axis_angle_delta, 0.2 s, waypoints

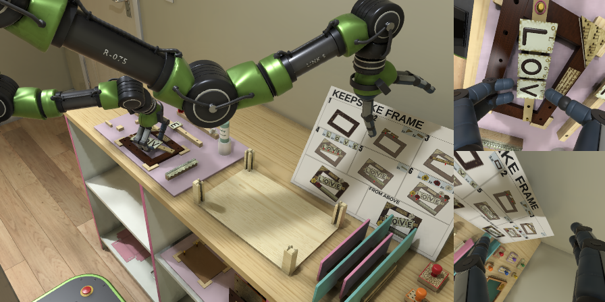R 721 -590 327, 61 -35 -71, 61 -36 71, 126, tips 0 -75 146, 12 74 147, -12 74 147. L 469 33 27, 0 0 -100, 96 29 0, 44, tips 0 31 129, 12 -30 131, -12 -30 131. Base. Camera -78 -876 769, 56 58 -60, 73 -69 1

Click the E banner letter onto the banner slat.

right position: 0.0 0.0 0.0; index: 0.0 0.0 0.0; middle: 0.0 0.0 0.0
left position: 0.0 0.0 0.4; gripper: 4.4; thumb: 0.0 0.0 0.0; index: 0.0 0.0 0.0; middle: 0.0 0.0 0.0
base: 0.0 0.0 0.0
